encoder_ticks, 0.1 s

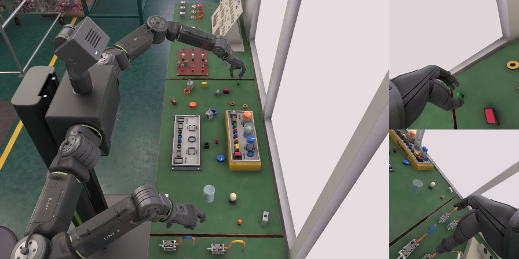R joints 117 103 -103 131 85 -67 15, 392 -365 191, 0 0 -100, 97 26 0, 81, tips 13 -10 103, 20 89 104, 5 90 105, -8 33 56, -18 33 50. L joints 101 60 -120 69 86 -39 29, 622 479 83, -1 -1 -100, -97 -24 1, 26, tips 13 -20 105, 20 -58 106, 5 -59 105, -8 -34 55, -18 -33 50. Torso joints 721. Base. Camera 417 -819 1090, 0 68 -74, 100 1 1
3374,3215,877,3538,3013,1281,2223,81,13,-10,103,20,89,104,5,90,105,-8,33,56,-18,33,50,3198,2736,682,2829,3025,1599,2377,26,13,-20,105,20,-58,106,5,-59,105,-8,-34,55,-18,-33,50,721,0,0,2048

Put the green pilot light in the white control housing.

3374,3216,878,3538,3014,1281,2222,81,13,-10,103,19,89,104,6,90,105,-8,33,56,-18,33,50,3132,2677,702,2689,3069,1623,2354,26,13,-20,105,20,-58,106,5,-59,105,-8,-34,55,-17,-33,50,721,0,0,2048
